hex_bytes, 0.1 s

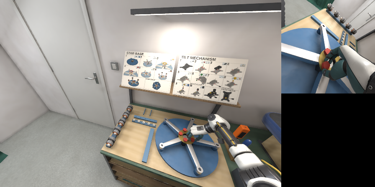R 385 702 400, 0 100 1, -96 0 27, 23, tips 15 28 124, 24 66 126, 7 65 125, -10 40 66, -21 39 59. Base. Head -13 35. Camera 817, 0 58 82, 100 0 0

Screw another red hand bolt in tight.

7F980A8087F880B82CF3681088A7CE7F97BB7EE7FE7C07E78008007ED8048007ED800800800800800
